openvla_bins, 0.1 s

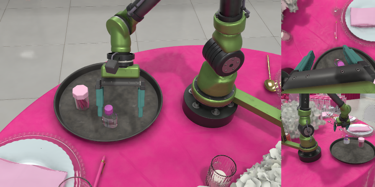R -53 47 771, -2 97 24, -100 -2 -2, 94. Camera 1475, 2 -69 -72

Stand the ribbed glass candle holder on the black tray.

138 135 121 128 119 117 255
